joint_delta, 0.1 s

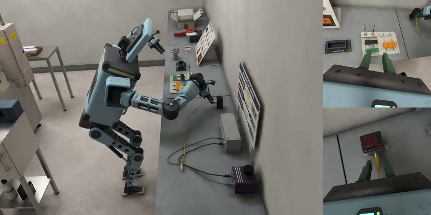R joints 104 30 -67 87 -131 88 60, 674 -193 61, 49 -9 -87, -18 -98 -1, 32. L joints 89 85 -20 137 -82 79 27, 408 306 254, 60 -31 -74, -46 -89 0, 32. Torso joints 370. Base. Camera 217 -1784 1163, 5 82 -57, 99 -12 -9

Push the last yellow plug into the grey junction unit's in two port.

R516524517563517560540500 L501499500501500501501500 B500500500
